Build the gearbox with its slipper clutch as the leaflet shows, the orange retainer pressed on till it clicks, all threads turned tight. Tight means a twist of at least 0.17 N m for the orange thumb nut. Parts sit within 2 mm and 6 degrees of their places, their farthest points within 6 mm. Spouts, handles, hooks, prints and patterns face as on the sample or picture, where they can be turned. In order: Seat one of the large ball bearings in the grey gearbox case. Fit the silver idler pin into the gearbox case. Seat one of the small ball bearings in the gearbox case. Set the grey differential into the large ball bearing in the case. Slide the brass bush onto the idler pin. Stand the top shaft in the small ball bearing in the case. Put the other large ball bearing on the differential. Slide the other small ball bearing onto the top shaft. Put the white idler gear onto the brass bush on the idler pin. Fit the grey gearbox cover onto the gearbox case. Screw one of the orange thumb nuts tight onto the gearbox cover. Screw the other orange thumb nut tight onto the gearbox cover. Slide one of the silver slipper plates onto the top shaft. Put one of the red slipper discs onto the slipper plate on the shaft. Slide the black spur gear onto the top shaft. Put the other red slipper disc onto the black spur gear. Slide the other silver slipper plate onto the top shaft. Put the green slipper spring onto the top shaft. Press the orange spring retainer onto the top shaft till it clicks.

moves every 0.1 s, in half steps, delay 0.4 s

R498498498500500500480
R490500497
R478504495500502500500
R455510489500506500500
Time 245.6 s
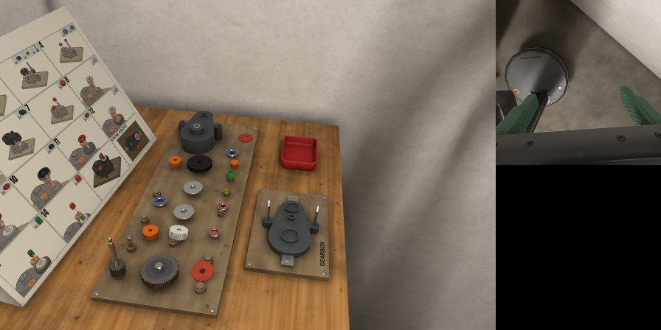C537 R638566385500600500584500555110e594468314

R429516484500510500500
R407522481500512500500
R397526480500512500500
R395528478500512500500
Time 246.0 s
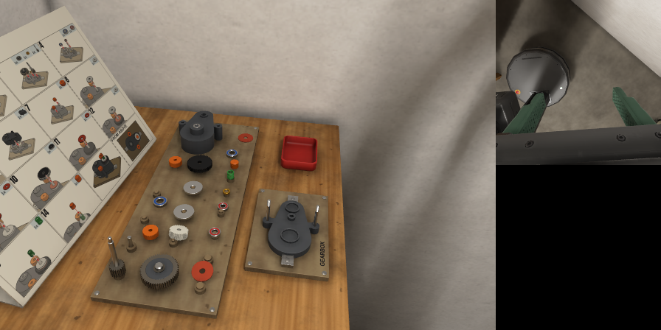C537 R635567385500600500584500554090e593468313

R393526476500512500500
R393526478502514500500
R393526478502514502500
R393528478500512502500
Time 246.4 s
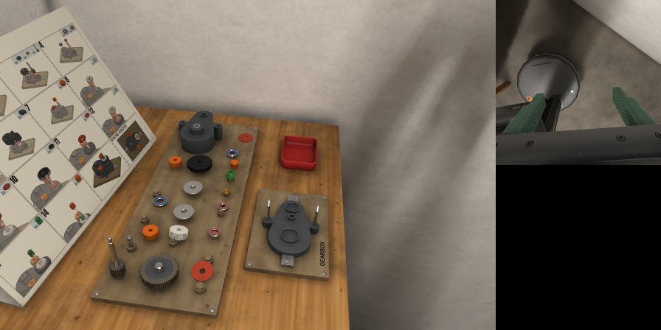C537 R615572381500600500589500546090e587467307

R393528478500512502500
R393526478500514502500
R393526480500514502500
R393528480500512502500
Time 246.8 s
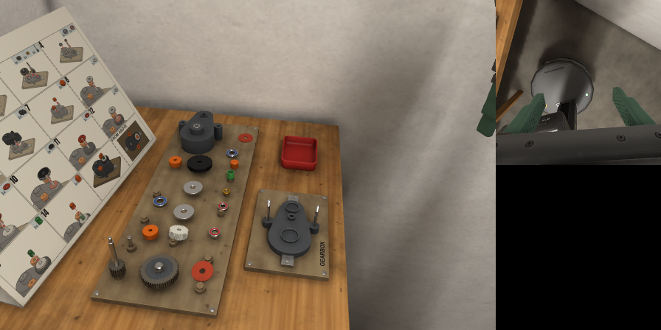C537 R592578376501600500593499537090e583466302

R391528480500512502500
R393526478500514502500
R397526480500514502500
R407524483500512502500
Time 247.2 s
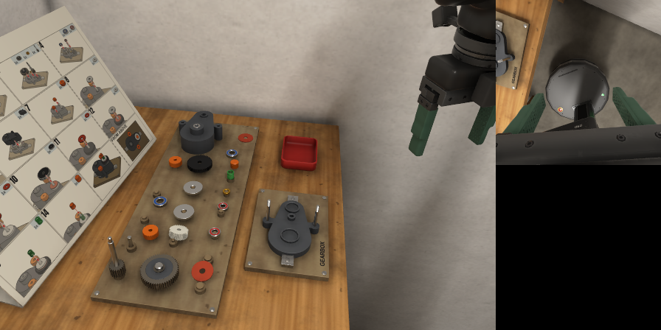C537 R569584372501600500596499528090e579466301

R423520485500508500500
R445514489500506502500
R464508494500504502500
R482504497
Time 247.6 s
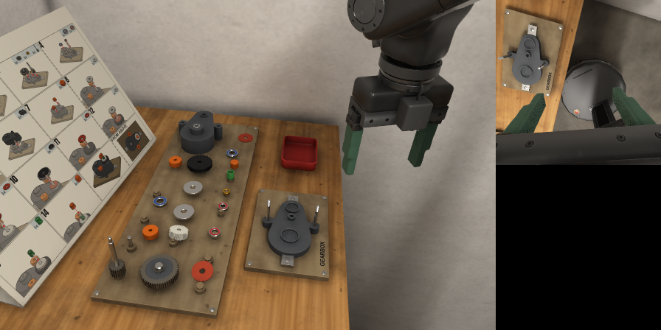C537 R545590367501600500599499517090e570467306

hold
hold
R500498500
hold
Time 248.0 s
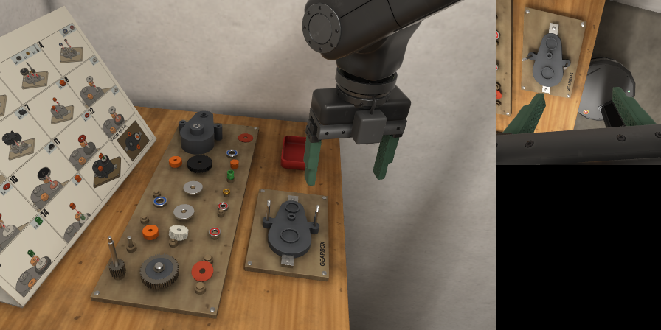C537 R536593365501600500599499514090e566468307

hold
R500498498
R500498498500502500500
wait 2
R493500510500500500460
R485500525500502500460
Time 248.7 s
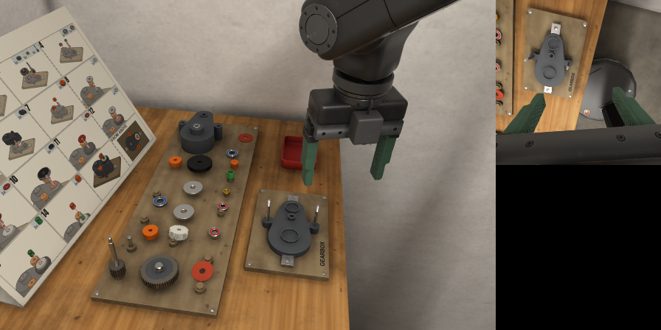C537 R535593365500600500599500514090e566468307

R467502546500506500460
R454504565500510500460
R443506581500512500476
R439510587500512500500
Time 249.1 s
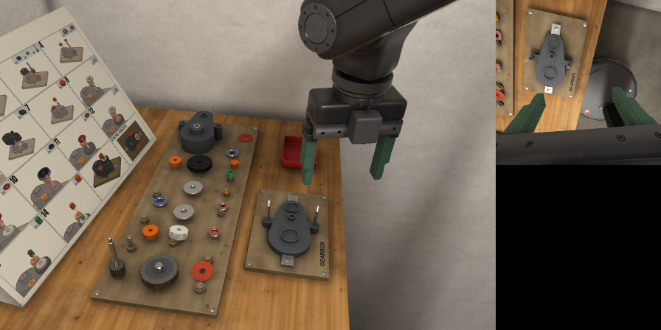C537 R535592366500600500599500513090e565468308

R437512588500512500500
R437514588502512502500
R439518589502512502500
R439524587500512500500
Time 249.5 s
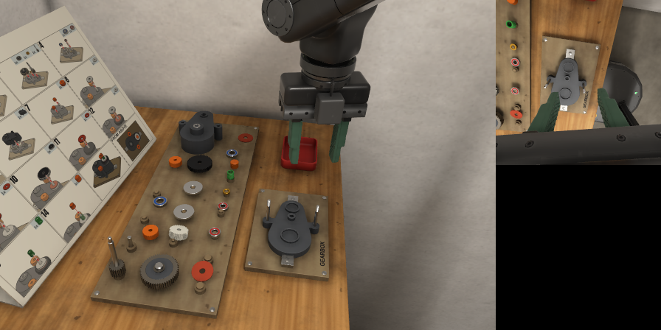C537 R525593379500600500600500507050e557473318

R439530585500512500500
R443538579502510502500
R452552569502510502500
R461562556502512500500
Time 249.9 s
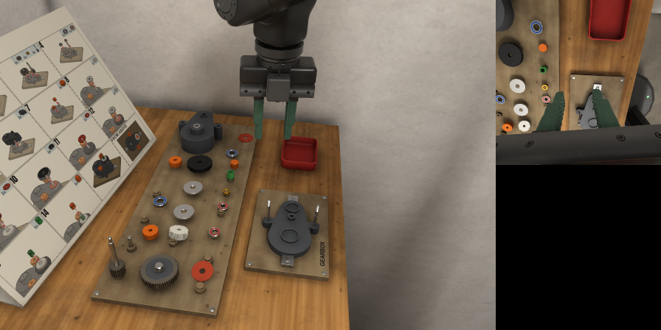C537 R512597399500600500600500498036e545483333

R476564535502508500500
R491556514502504502500
R500540502
R502524498
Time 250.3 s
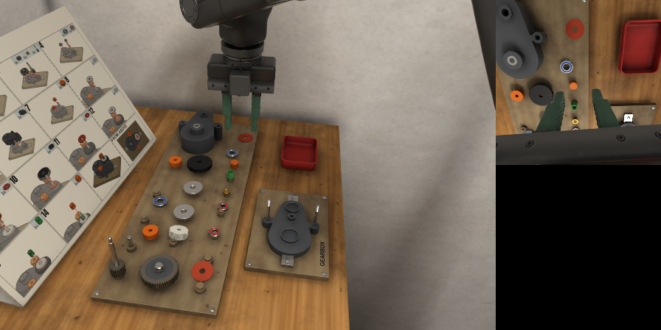C537 R499606417500600499599500489036e535497347

R502512496500500500500
hold
hold
hold
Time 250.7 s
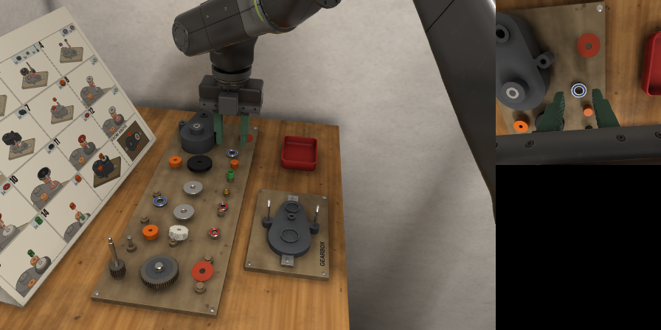C537 R496618422500600500599500485036e530506353

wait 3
R502498498
hold
hold
R502508498
R502516496
R500518498
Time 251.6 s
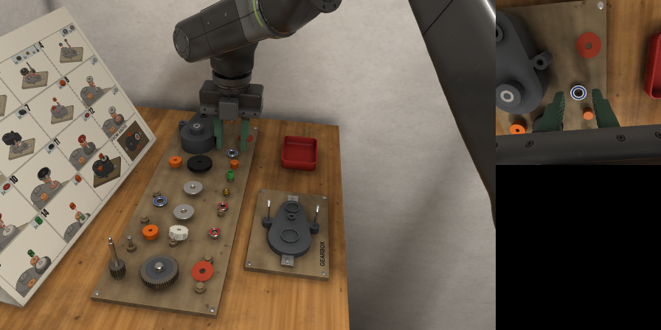C537 R496620421500600500599500485036e530507354

R500512498
hold
R502500498
R502500498500500500478
hold
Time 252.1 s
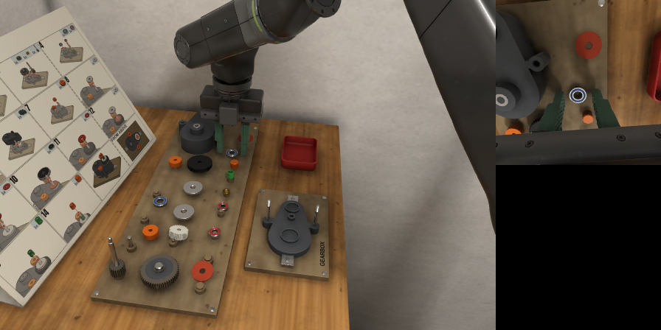C537 R496622421500600500599500485036e529508355

hold
R500498500
R500496500
R502484498
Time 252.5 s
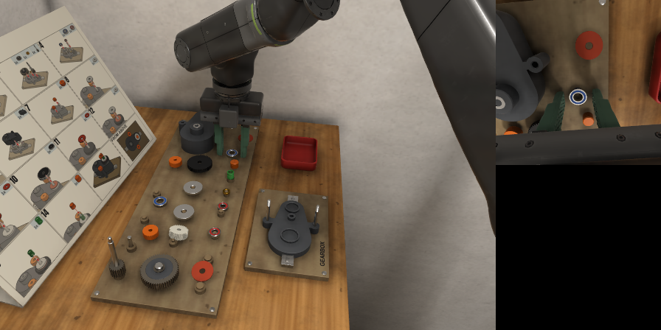C537 R496623421500600500599500485035e529508355

R502470496
R507458484
R514452467
R525450441
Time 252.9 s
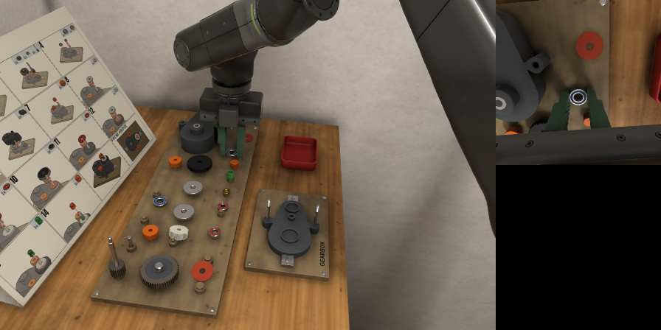C537 R496623421500600500599500485022e529509355

R535452418
R540456404
R542462400
R544472400
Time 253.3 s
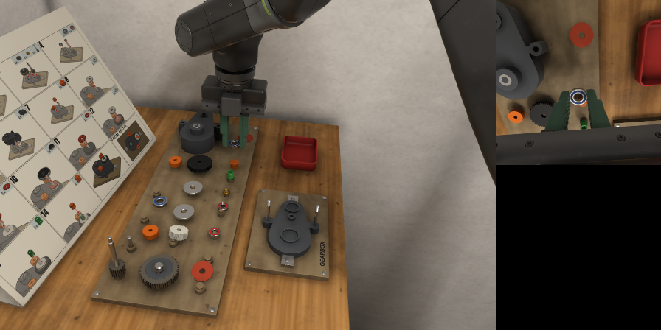C537 R498614416500600500599500485022e532502351

R544480398
R544490396
R542502398
R539522408
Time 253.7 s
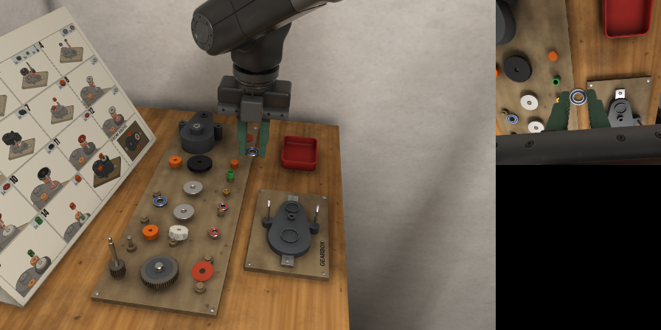C537 R506605396500600500599500485022e539487336

R535542422
R523552447
R512552471
R505542488
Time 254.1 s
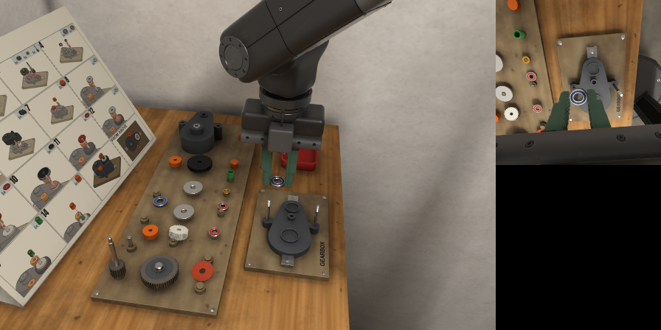C537 R515605374500600500599500485022e547477323

R502526496
R502512500
hold
hold
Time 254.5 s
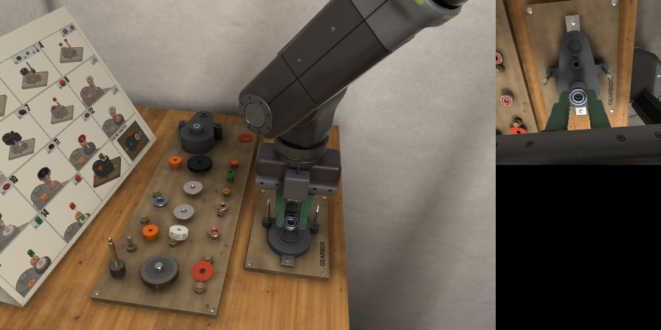C537 R520616364500600500599500485022e544478321

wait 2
R500500498
R500504498
R502506498
R502506498
R502504498502500500510
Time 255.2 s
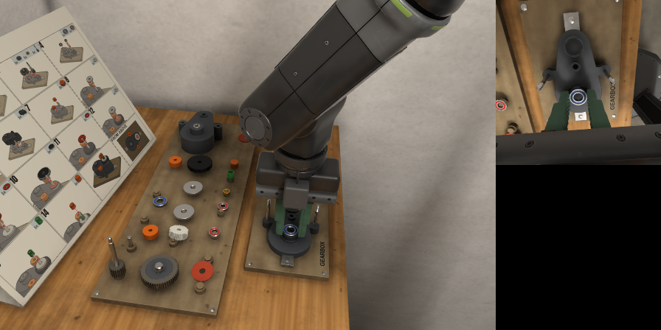C537 R520618364500600500599500485022e542480323

R500500498500500500507
R502500498
hold
hold
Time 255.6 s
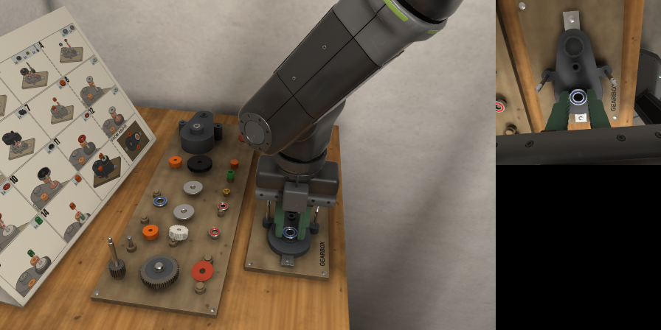C537 R520620364500600500599500485022e541480324

hold
hold
R500494498
R500490500
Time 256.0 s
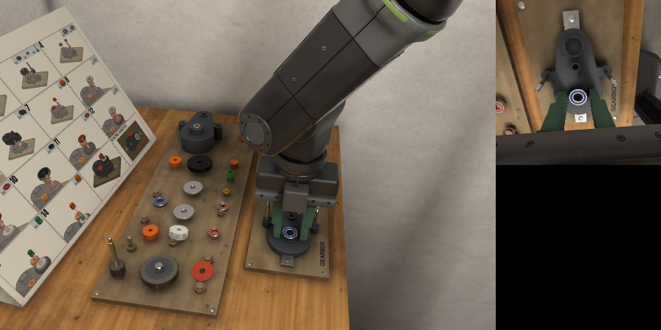C537 R520620364500600500599500485029e541480324

R502490500
R502492500
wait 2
R502498498502500500485
hold
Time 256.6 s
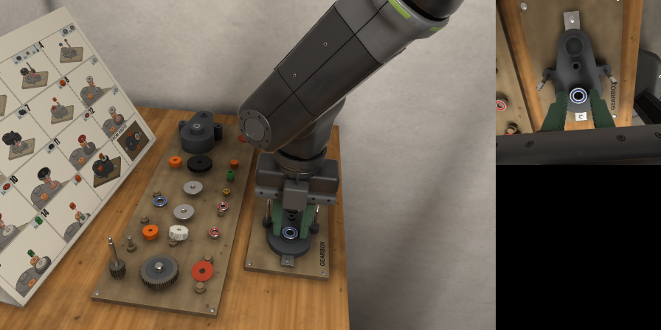C537 R520618364500600500599500485029e542480323

R502498498500500500500
hold
R500500500
hold
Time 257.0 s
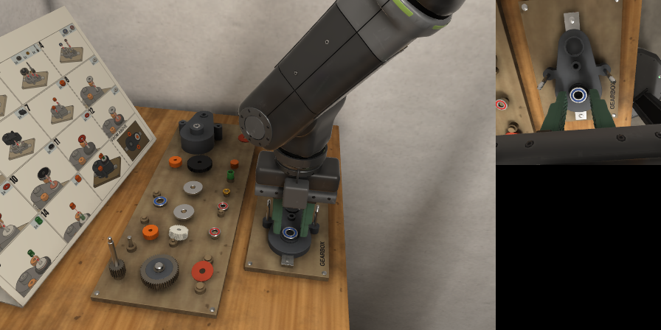C537 R520618364500600500599500485029e542479323

hold
R502502498
R502506498
R502508500
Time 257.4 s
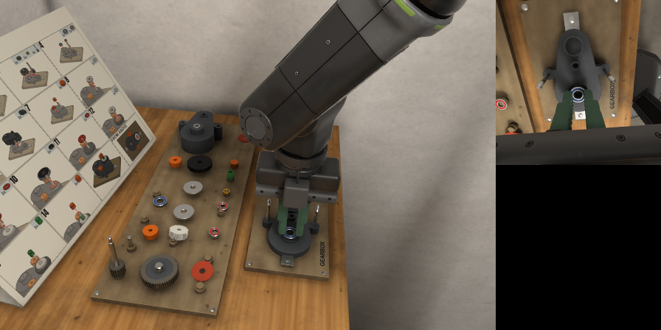C537 R520618364500600500599500485014e542479323

R502508500
R502510500
R502510498
hold
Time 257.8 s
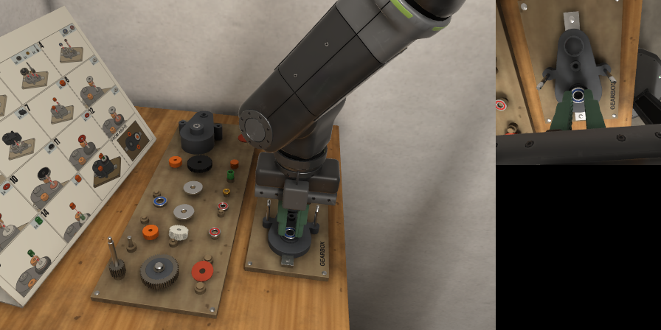C537 R520619364500600500599500485014e542480323

R502508498
hold
hold
R502496498500500500504
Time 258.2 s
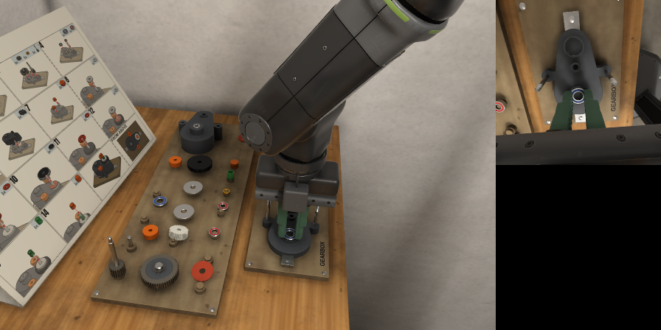C537 R520620364500600500599500485014e541480324

R496482498
R474466496
R448460495
R420466493
R402474492
R392482492
R390488490
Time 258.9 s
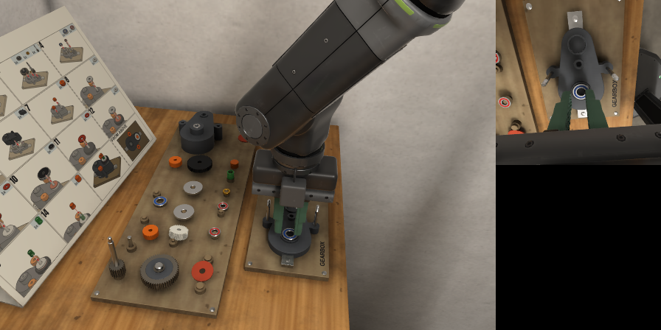C537 R517616364500600500599500485018e542479321

R390494490
R392498492
R396502492
R402504490
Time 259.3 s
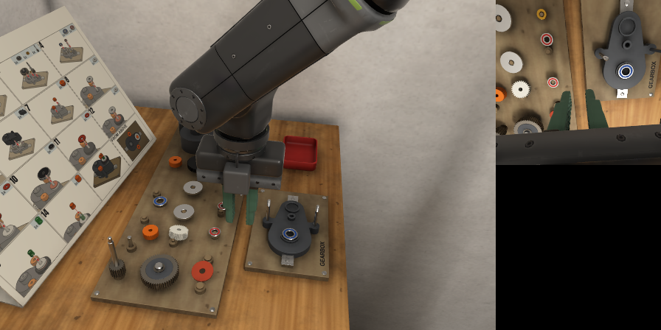C537 R497610362500600500599500485018e536480318

R420508491
R442512495
R468516498
R488516499
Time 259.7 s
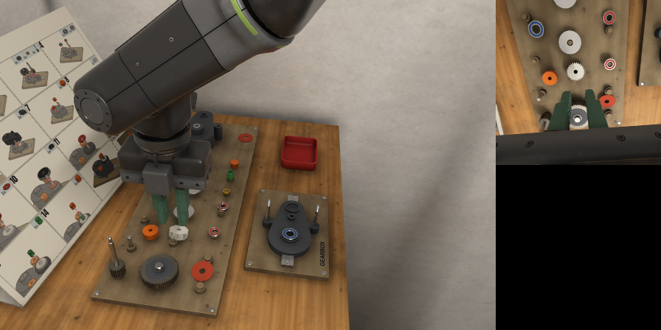C537 R473610361501600500599499485018e524487317

R498510500
hold
hold
hold
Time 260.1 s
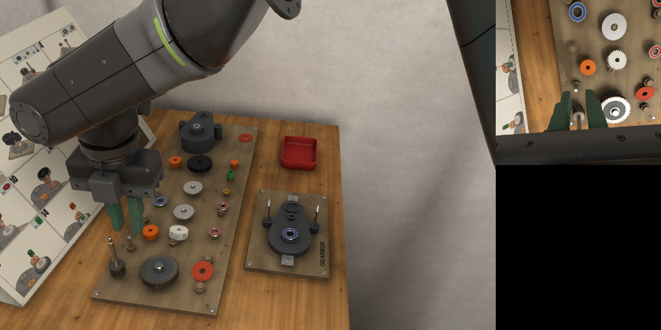C537 R459613359501600500599499485018e515494317

hold
hold
R504498500
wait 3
R502506498
R502514498
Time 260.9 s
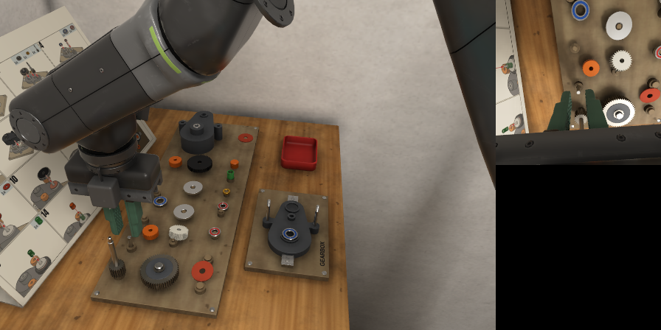C537 R459614359500600500599500485018e515495317

R502522500
R504524500
R504518500
R502508498
R502502498
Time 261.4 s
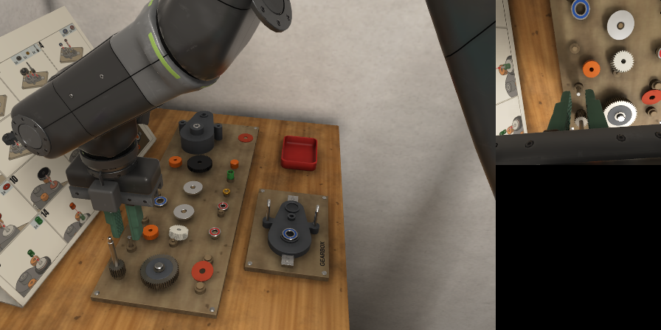C537 R459617359500600500599500485018e514496318

hold
R502498500500500500482
hold
hold
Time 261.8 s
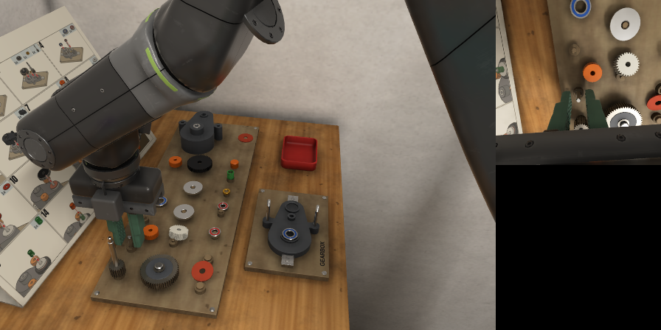C537 R459620359500600500599500485018e513497318

hold
hold
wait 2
R504488500
R506474500
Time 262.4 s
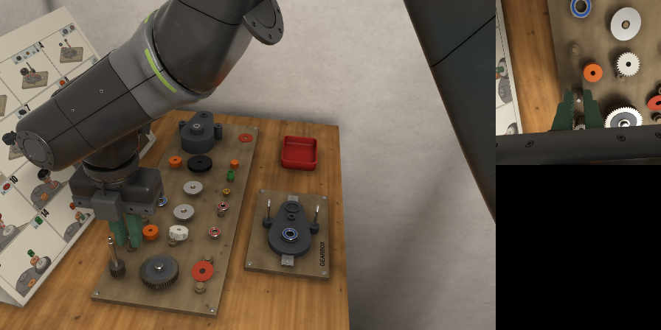C537 R459620359500600500599500485005e512498318

R514462501
R526454506
R551452511
R575452516
R591458519
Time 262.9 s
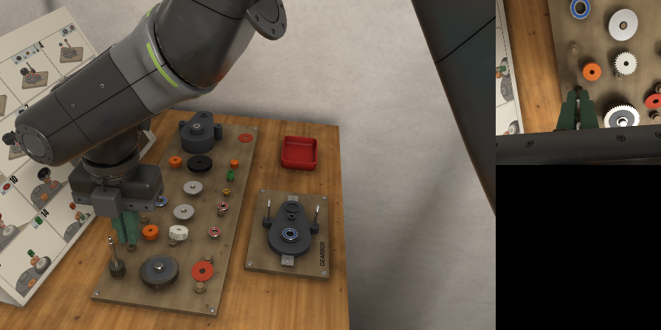C537 R459618359500600500599500485004e514496318

R595464522
R597468522
R599474522
R599480524
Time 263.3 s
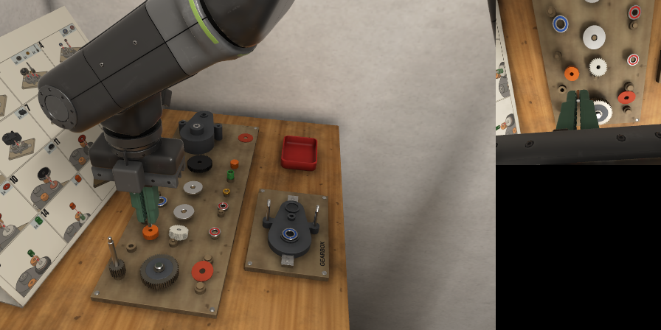C537 R472607362500600500599500485004e527486317

R599488524
R601500522
R597512520
R585530519
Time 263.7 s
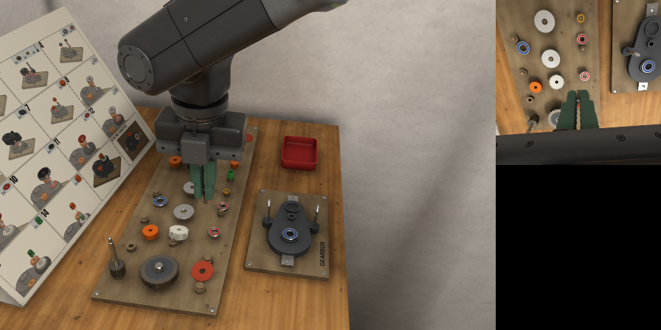C537 R490601367500600500599500485004e537480317

R567546516
R542550508
R520546503
R508534500
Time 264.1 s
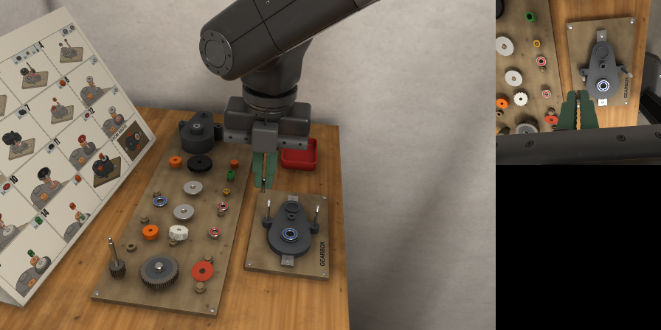C537 R511601372500600500599500485004e548476319

R504522498
R502510498
hold
hold
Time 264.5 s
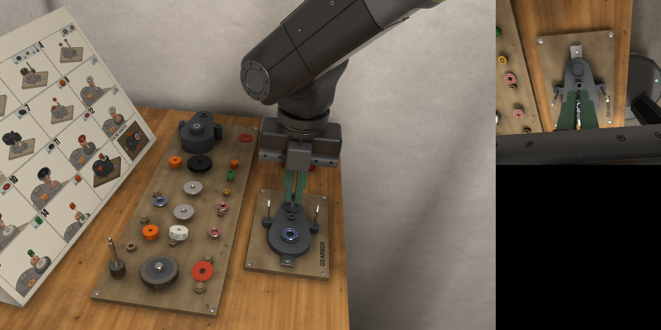C537 R521611374500600500599500485004e547478325

hold
hold
hold
R500500498
